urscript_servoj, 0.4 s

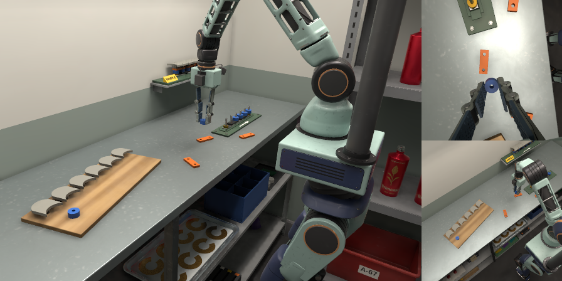R joints -13 36 -34 109 28 44 54, 484 -105 109, 0 1 -100, -100 0 0, 26. Torso joints 419. Base. Camera -156 963 531, 46 -80 -38, -86 -51 6
servoj([-0.2343, 0.6212, -0.5901, 1.8987, 0.4909, 0.7726, 0.9360])
rq_move(208)
set_torso([0.419])
set_base([0.000, 0.000, 0.0000])

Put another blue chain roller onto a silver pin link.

servoj([0.0422, 0.7036, -0.5763, 1.7440, 0.4927, 0.8425, 0.7219])
rq_move(225)
set_base([0.000, 0.000, -0.0001])
